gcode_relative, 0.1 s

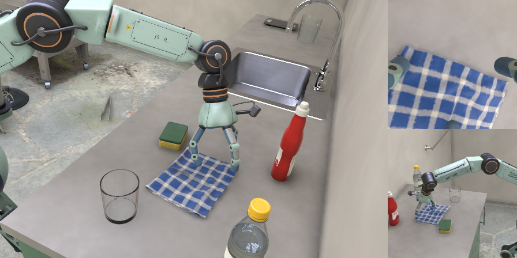R 633 250 978, 34 -23 -91, -24 -96 15, 102, tips 0 -60 147, 51 29 147, -51 29 147. Camera 759 -344 1469, -28 78 -56, 91 40 11

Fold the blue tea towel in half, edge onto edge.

G91 G1 X-4.4 Y-11.2 Z-0.7 A3.0 B1.7 C-1.1 S106.9
